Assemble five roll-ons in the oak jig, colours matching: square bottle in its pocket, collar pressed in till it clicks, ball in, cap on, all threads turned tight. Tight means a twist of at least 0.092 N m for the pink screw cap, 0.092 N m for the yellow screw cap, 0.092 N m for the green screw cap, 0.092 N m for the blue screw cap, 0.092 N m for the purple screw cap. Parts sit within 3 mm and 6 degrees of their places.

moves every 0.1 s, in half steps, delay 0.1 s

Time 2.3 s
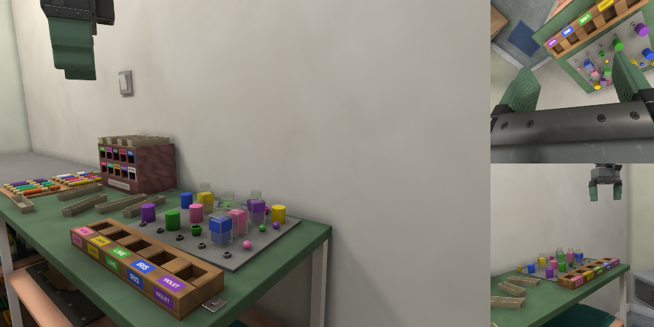C510 R449487342500600499453501588094e395420279

hold
B502500505
B508500516
B515500533
B522501548
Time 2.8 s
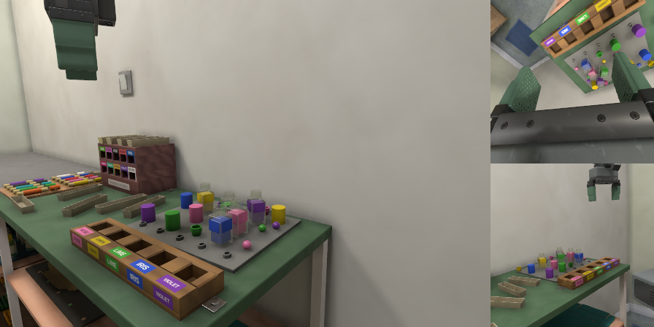C510 R448487347500600499449500586094e397420282

R500500502 B527502560
B531502566
B533502568
R500500502 B532502567
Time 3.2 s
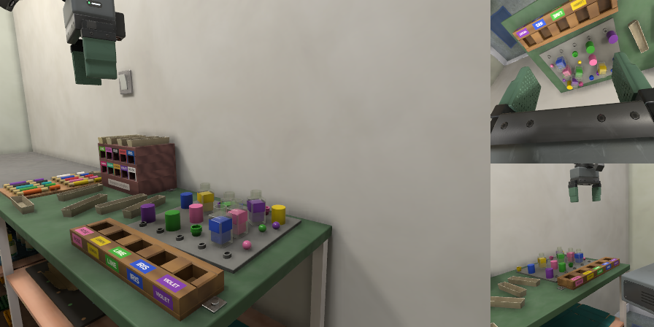C510 R442487367500600499433501575094e405420293

B529502562
B525501553
R500500498 B520501540
B513501526
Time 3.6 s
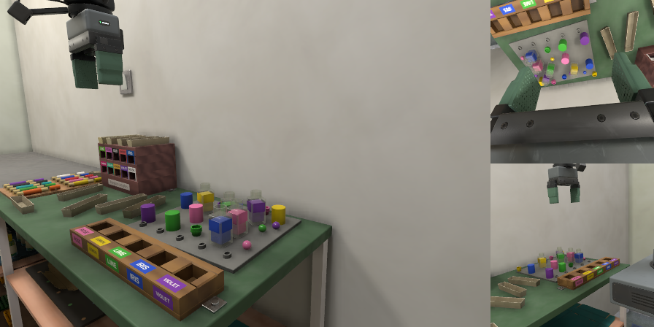C510 R434487382500600499422501562094e410420303

R500500498
R502500498
hold
hold
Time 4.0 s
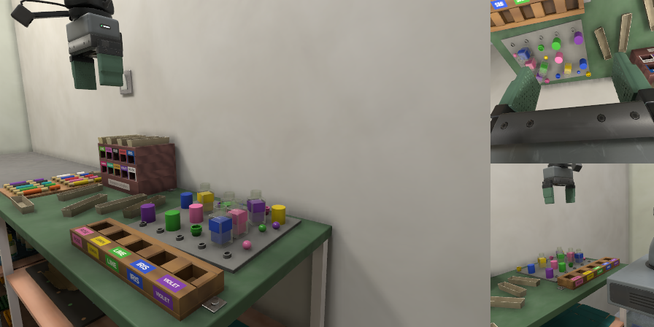C510 R433487384500600499421501561094e410420304

hold
hold
R524516505500502500460
R551532510500504500460
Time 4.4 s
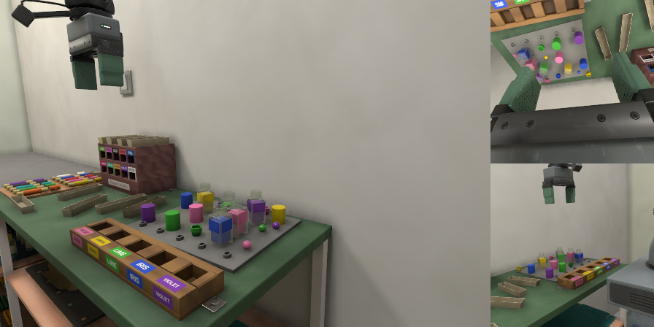C510 R435488384500600500421501562094e411420305

R573544514500508500460
R582550516500512500500
R586554517500516500463
R588556517500520498500
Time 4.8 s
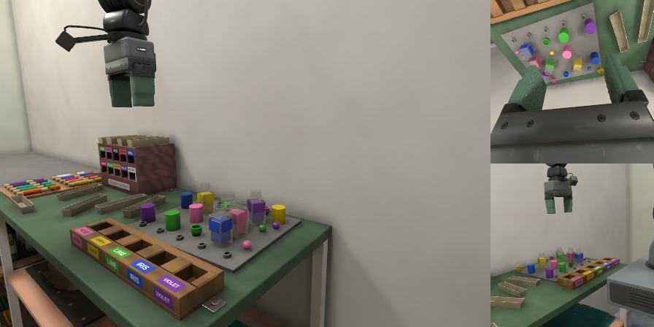C510 R452499388499600499427500568068e417422316

R586554517500522498500
R586554517500522498500
R588554517502522500500
R589554515502524500500
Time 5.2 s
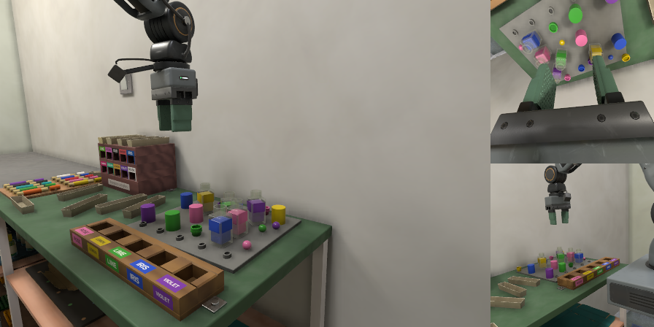C510 R471511391499600499439500579049e428428327

R588554517500524498500
R586556517500522498500
R586556517500520498500
R586556517500518498500
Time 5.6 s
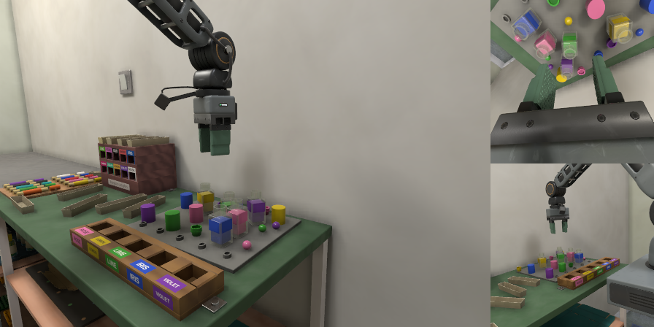C510 R490523395499600500453500588049e441438336

R582556516500516500500
R575554515500512500500
R555544511500508498500
R533534508
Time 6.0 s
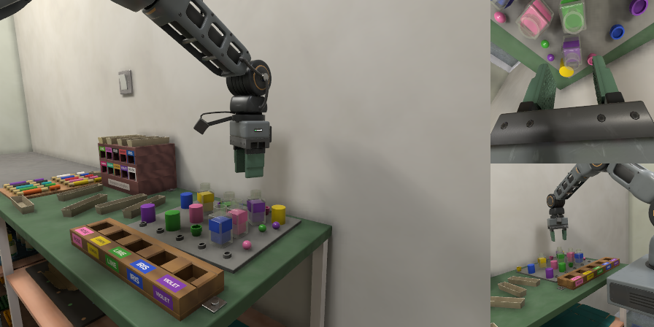C510 R506535398499600499461500592049e452451342

R513516505
R504504501
hold
R500500500
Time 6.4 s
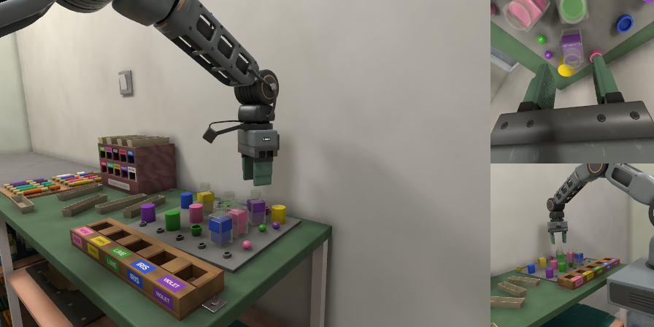C510 R508537399500600500462500592049e454453343

R500504500500502500500
R498522500500504500500
R498542500500506500500
R498554502
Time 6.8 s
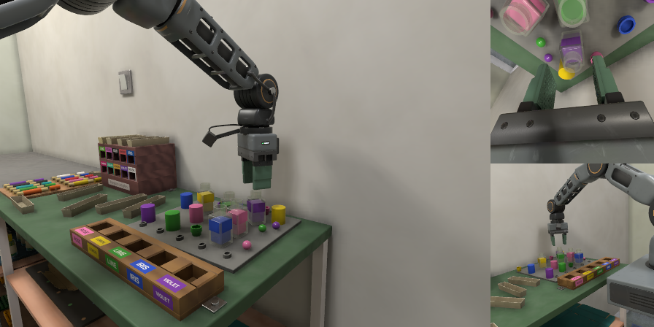C510 R507543399500600499465500594049e454455344

R498554500
R500538500
R500518500
R500506500
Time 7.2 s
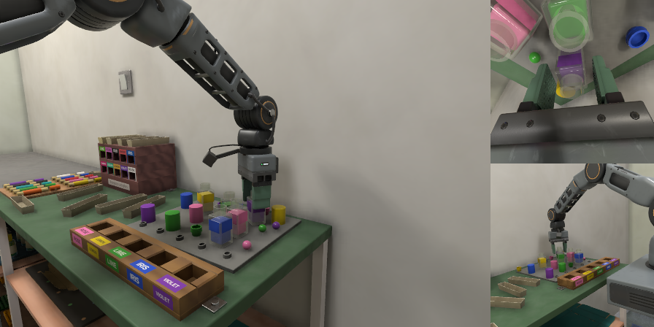C510 R507550399500600499465500594049e456458345

hold
hold
R500498500502500500460
R500498500502500500460
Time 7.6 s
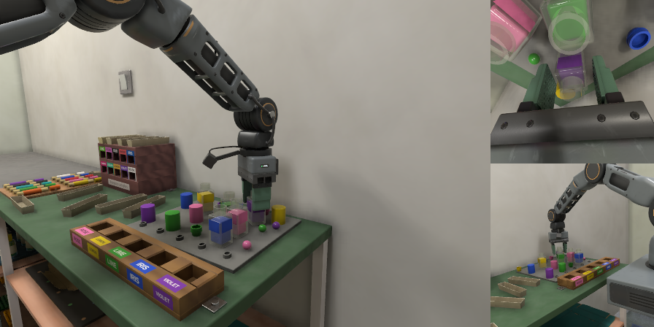C510 R507550399500600500465500593049e456458345

R500500498500500500460
hold
R500500500500500500460
hold
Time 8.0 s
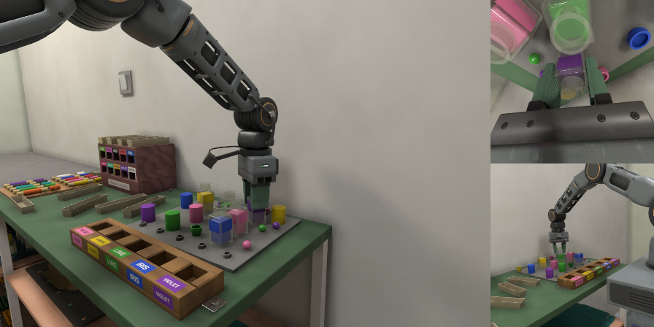C510 R507550398500600500464500593033e456458345

hold
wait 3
R500472500
R500442498
R496418491500496500500
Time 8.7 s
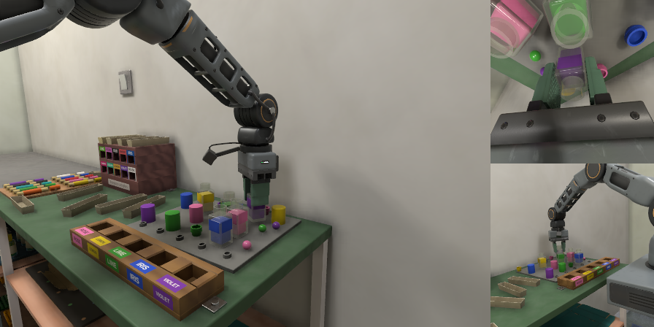C510 R507544398500600500464500593033e455455344

R492412480500492500500
R482422456500486500500
R471444431500482500500
R465468418500480500500
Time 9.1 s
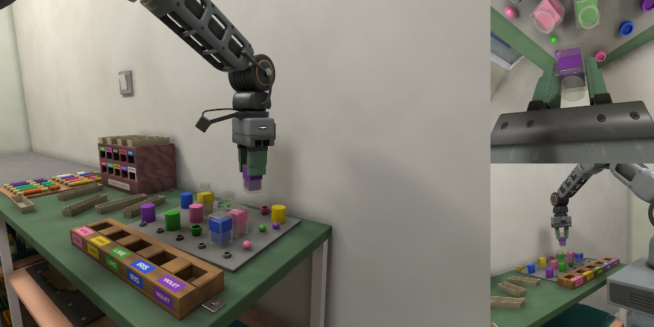C510 R503528389500600501456499590033e448442335

R462488411498476502500
R463504409498474502500
R463514409500474500500
R461518409500474500500
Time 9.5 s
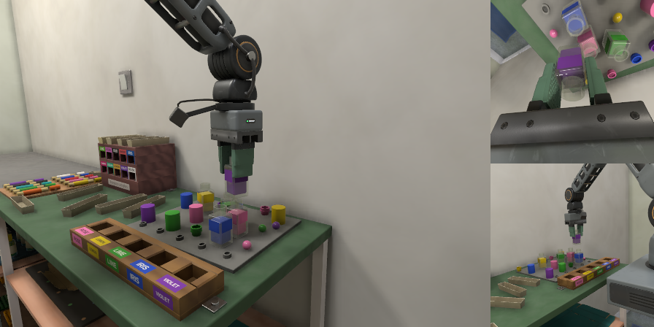C510 R495528370500600501440499580033e441432324

R463520409498474500500
R464522412498476500500
R462524411500478500500
R464528415500482500500
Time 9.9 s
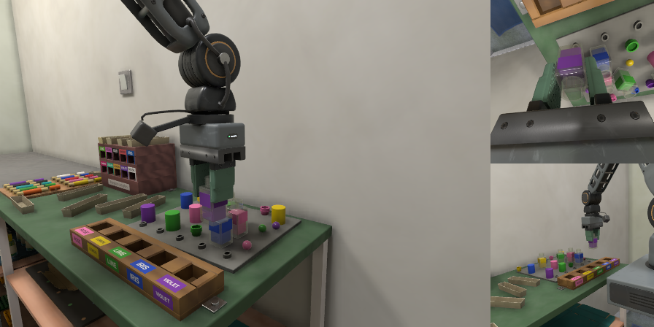C510 R487533350500600501426499567033e435426314

R469530427498486500500
R482532456498492500500
R491532482500496502500
R499520496
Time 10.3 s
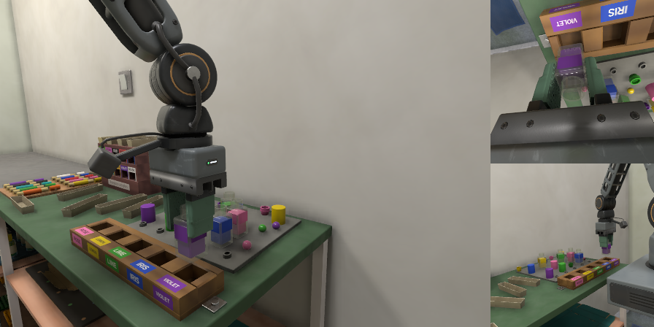C510 R483540339499600500421499561033e435426312

hold
R500498500
hold
R500500500
R498508500
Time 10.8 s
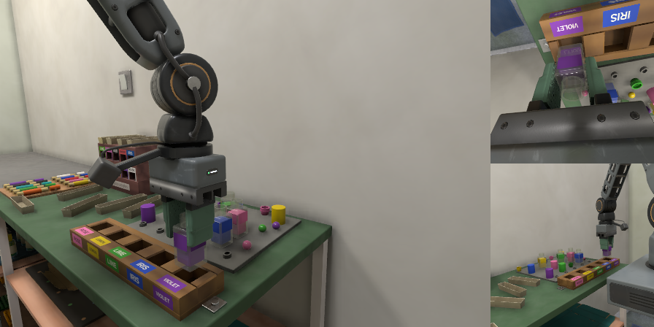C510 R483541339499600500421499561033e436426312

R498518500
R500524500
R500526500
R500526500498500498500
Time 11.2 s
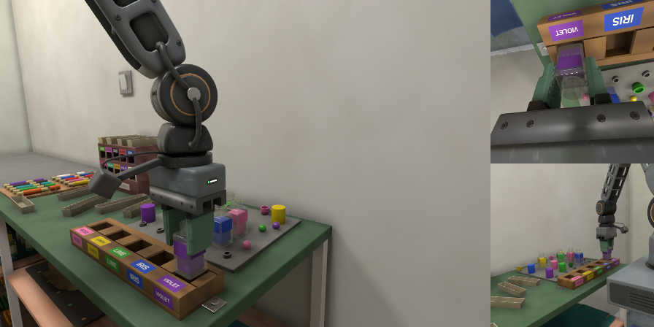C510 R483545339499600500421499561033e439428314

R500520500
R500512500
R500508500500500500510
R500504500500500500507
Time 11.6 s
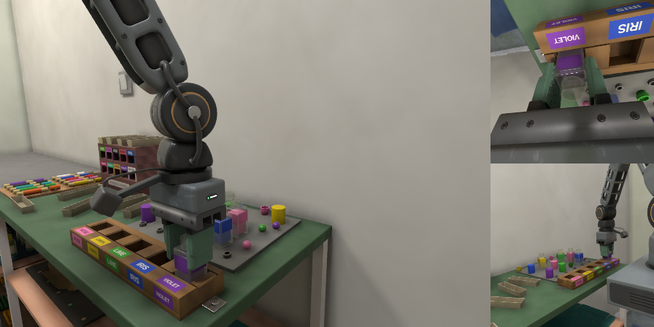C510 R483550339500600499421500561033e441429316

hold
hold
hold
hold
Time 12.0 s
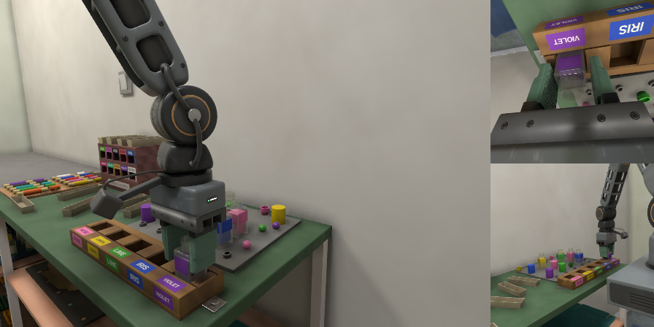C510 R483550339500600499421500561040e442429316

hold
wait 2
R500472500500500500509
R503446507
R509442538
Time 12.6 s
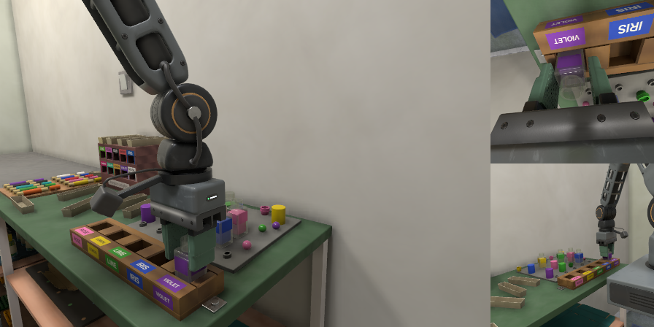C510 R483546339500600499421500561040e438427314

R516456572
R521470592500502502500
R520478596
R520484594
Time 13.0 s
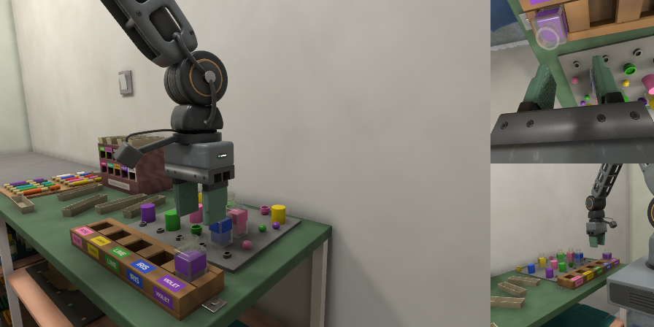C510 R486537355500600499422500562049e438429320

R520490587502500500500
R514502564
R507512538
R503510517
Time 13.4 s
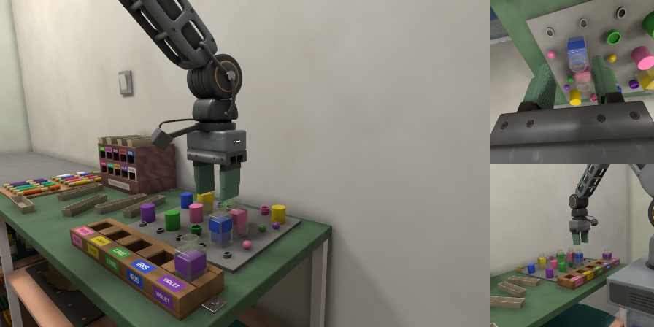C510 R489536371499600499422500562049e441433327

R501504504
hold
hold
R502520498500502500500
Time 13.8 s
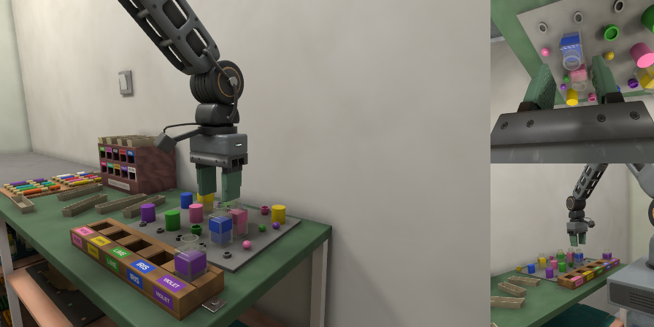C510 R490537372499600500422500562049e442434327

R502542498
R502556500
R500556500
R498538500
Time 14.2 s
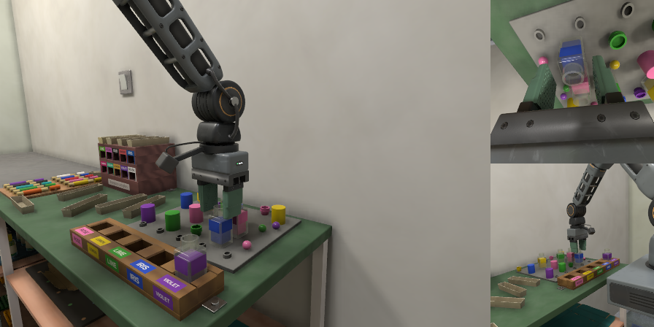C510 R490548372499600500422500563049e446438331

R500516500
R500504500
hold
R500500500500500500460
R500500500500500500460
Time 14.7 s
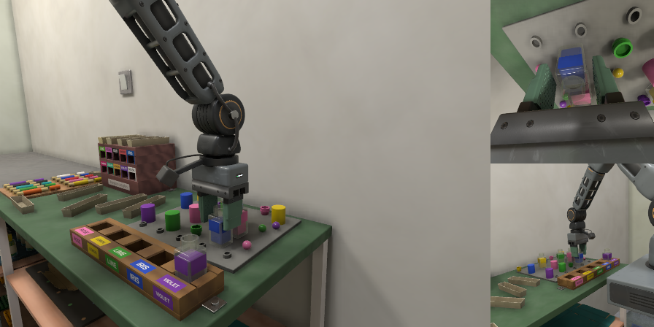C510 R490550372499600500422500563049e447439332

R500500500500500500460
hold
R500500500500500500460
R500500500500500500463
hold
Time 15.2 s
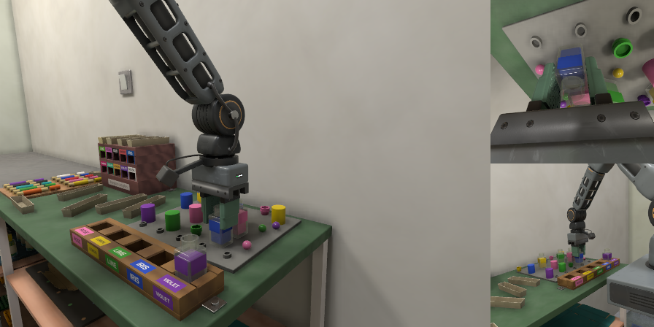C510 R490550372499600500422500563033e447439332

hold
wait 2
R498476498
R493454493
R473452470
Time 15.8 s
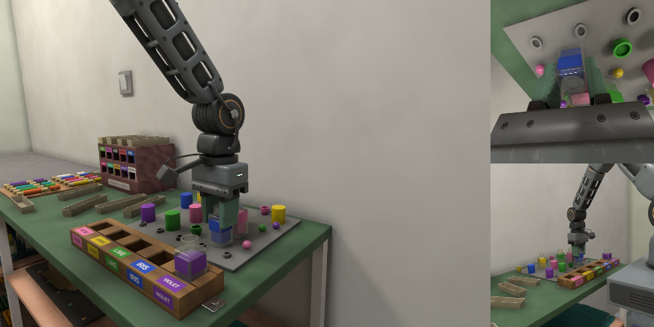C510 R490547372499600500422500563033e445437330

R455462448500498500500
R443474436
R440484431500498500500
R444492434
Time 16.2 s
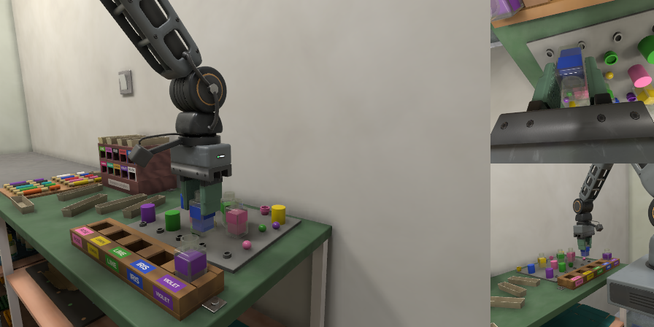C510 R480540360500600500422500562033e434428320

R450498441
R463506460
R480510478
R492508490498498500500
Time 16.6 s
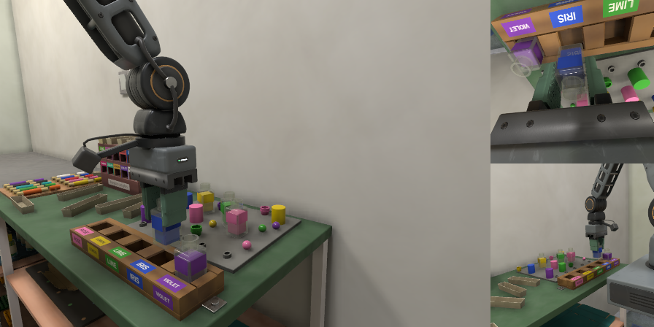C510 R470540350500600500421500562033e429425315

hold
R500500500500500500500
R500498500
R500500500
